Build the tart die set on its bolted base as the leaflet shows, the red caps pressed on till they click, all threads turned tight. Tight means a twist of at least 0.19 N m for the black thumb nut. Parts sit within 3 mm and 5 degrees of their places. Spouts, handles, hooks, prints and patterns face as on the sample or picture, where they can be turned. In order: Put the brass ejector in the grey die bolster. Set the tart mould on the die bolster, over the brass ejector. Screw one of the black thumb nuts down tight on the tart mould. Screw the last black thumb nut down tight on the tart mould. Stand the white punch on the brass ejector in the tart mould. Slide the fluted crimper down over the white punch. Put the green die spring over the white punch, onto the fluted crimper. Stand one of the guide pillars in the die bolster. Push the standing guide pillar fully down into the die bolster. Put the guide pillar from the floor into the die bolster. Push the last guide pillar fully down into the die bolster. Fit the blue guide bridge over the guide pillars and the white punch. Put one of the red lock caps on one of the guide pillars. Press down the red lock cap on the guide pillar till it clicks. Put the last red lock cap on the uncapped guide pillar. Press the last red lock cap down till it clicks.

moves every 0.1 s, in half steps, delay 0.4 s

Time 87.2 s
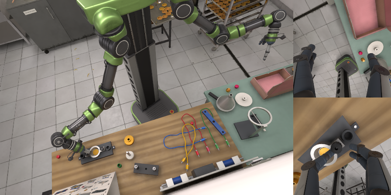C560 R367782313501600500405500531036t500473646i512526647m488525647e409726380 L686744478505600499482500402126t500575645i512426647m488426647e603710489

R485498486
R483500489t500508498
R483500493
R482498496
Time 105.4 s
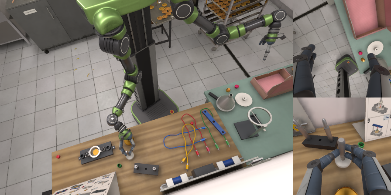C560 R442778309511547412401500488008t500487644i512512646m488512646e452739434 L686744478505600499482500402126t500575645i512426647m488426647e603710489

R381438510500522500500
R377442511500522500500
R373448512500524500500
R371456513500522500500
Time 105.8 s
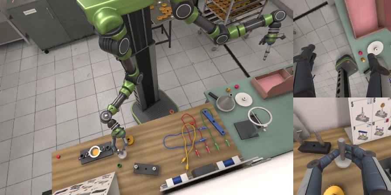C560 R429768309505547412400500495008t500487644i512512646m488512646e453740432 L686744478505600499482500402126t500575645i512426647m488426647e603710489

R369468512500522500500
R371484513500522500500
R388510513500520500500
R411530512500516500500
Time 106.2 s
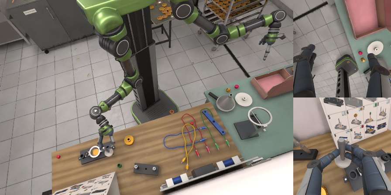C560 R408759311494547412400500507008t500487644i512512646m488512646e452740426 L686744478505600499482500402126t500575645i512426647m488426647e603710489

R441540508500512500500
R468538505t500512495i500488495m500488495
R486526503
hold
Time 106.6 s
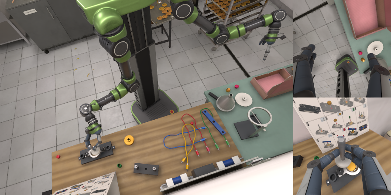C560 R388757313484547413402500518008t500487644i512512646m488512646e447741419 L686744478505600499482500402126t500575645i512426647m488426647e603710489

hold
R499500503
hold
hold
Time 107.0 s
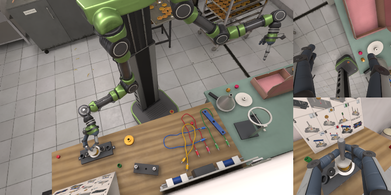C560 R382763314481547414403500522008t500487644i512512646m488512646e445741418 L686744478505600499482500402126t500575645i512426647m488426647e603710489

hold
R498502501505500502500
R500506500510500505500
R500512500510500505500
R498516501508500504500
R498522501
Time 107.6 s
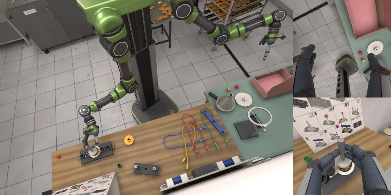C560 R382763314480547414403500522008t500487644i512512646m488512646e445741418 L686744478505600499482500402126t500575645i512426647m488426647e603710489

R498526501
R499530503
R499532503t500511496
hold
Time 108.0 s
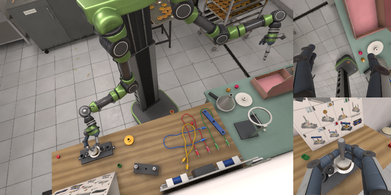C560 R383766314479551417403497522008t500487644i512512646m488512646e445741418 L686744478505600499482500402126t500575645i512426647m488426647e603710489

R498512501
hold
hold
hold
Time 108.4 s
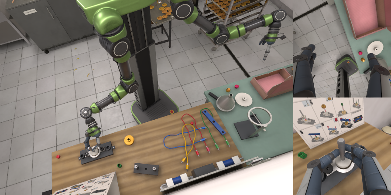C560 R383771314479551417403496522008t500487644i512511646m488512646e445741418 L686744478505600499482500402126t500575645i512426647m488426647e603710489

Rt500506498i500494498m500494498
R498498501t500499500i500499500m500499500
Rt500498500i500501500m500502500
R498496501t500498500i500503500m500503500
Rt500497500i500504500m500504500
R497496503t500493500i500508500m500508500
